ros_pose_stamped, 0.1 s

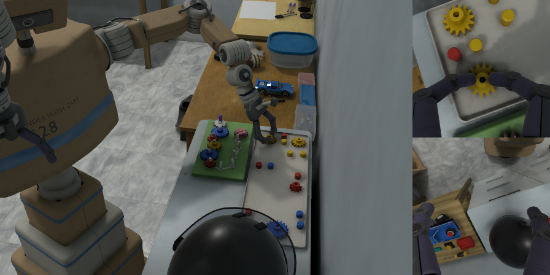R 344 -277 357, 0 0 -100, 0 100 0, 126, tips 0 -74 146, 0 74 147. L 465 493 12, 53 5 -85, 7 -100 -1, 14, tips 0 17 129, 0 -13 130. Base. Camera 921 -544 856, -45 66 -60, 83 56 0
right_pose: {position: {x: 0.3439, y: -0.2769, z: 0.3570}, orientation: {x: 0.000, y: -1.000, z: 0.000, w: 0.001}}
right_gripper: {position: 0.1261}
right_thumb: {thumb_x: 0.0000, thumb_y: -0.0744, thumb_z: 0.1461}
right_index: {index_x: 0.0000, index_y: 0.0736, index_z: 0.1467}
left_pose: {position: {x: 0.4648, y: 0.4929, z: 0.0119}, orientation: {x: -0.960, y: -0.034, z: -0.277, w: 0.016}}
left_gripper: {position: 0.0136}
left_thumb: {thumb_x: 0.0000, thumb_y: 0.0168, thumb_z: 0.1287}
left_index: {index_x: 0.0000, index_y: -0.0134, index_z: 0.1297}
base: {forward: 0.0000, left: 0.0000, turn_left: 0.000}

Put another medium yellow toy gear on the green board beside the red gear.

right_pose: {position: {x: 0.3438, y: -0.2770, z: 0.3572}, orientation: {x: 0.000, y: -1.000, z: 0.000, w: 0.000}}
left_pose: {position: {x: 0.4641, y: 0.4929, z: 0.0103}, orientation: {x: -0.960, y: -0.034, z: -0.276, w: 0.016}}
left_gripper: {position: 0.0000}
left_thumb: {thumb_x: 0.0000, thumb_y: 0.0096, thumb_z: 0.1265}
left_index: {index_x: 0.0000, index_y: -0.0027, index_z: 0.1241}
base: {forward: 0.0001, left: -0.0001, turn_left: 0.000}
